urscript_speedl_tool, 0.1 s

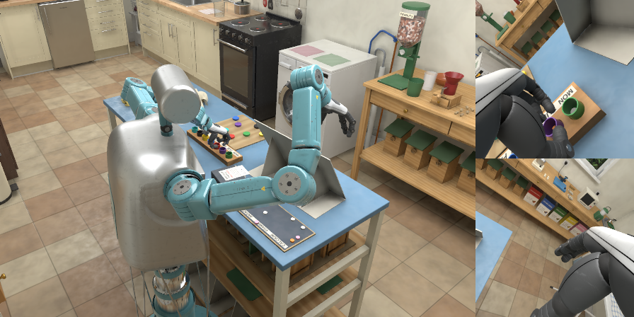R 271 603 1053, 0 100 0, 94 0 35, 96, tips 15 -12 123, 21 106 124, 4 106 125. L -87 1005 1643, 0 100 0, -85 1 -52, 12, tips 17 -28 106, 17 -67 108, 6 -43 74. Base. Camera 1090, 0 55 84, 100 0 0

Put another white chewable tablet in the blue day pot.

speedl(in_tool([0.000, 0.000, 0.000, 0.00, 0.00, 0.00]), a=5) # right
rq_move(0) # right
set_thumb([0.000, 0.000, 0.000]) # right
set_index([0.000, 0.000, 0.000]) # right
set_middle([0.000, 0.000, 0.000]) # right
speedl(in_tool([0.235, 0.010, -0.073, -0.02, 0.05, 0.45]), a=5) # left
rq_move(221) # left
set_thumb([0.000, 0.000, 0.000]) # left
set_index([0.000, 0.000, 0.000]) # left
set_middle([0.000, 0.000, 0.000]) # left
set_base([0.000, 0.000, 0.00])
